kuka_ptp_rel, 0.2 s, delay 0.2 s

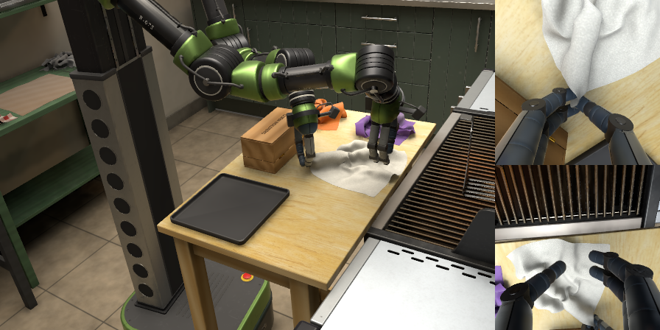R joints -2 41 59 39 -91 105, 709 -125 80, 0 0 -100, -15 -99 0, 30, tips 0 -24 146, 12 23 147, -12 23 147. L joints -36 18 88 14 -68 158, 522 -123 32, 0 0 -100, 55 -83 0, 0, tips 0 3 145, 12 -5 146, -12 -2 146. Torso joints 748. Base. Camera 915 -1161 687, -41 76 -51, 90 41 -11

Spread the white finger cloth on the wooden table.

R: PTP_REL {A1 1.23, A2 -0.92, A3 -1.43, A4 0.16, A5 1.04, A6 -2.44}
R: GRIP(30.4)
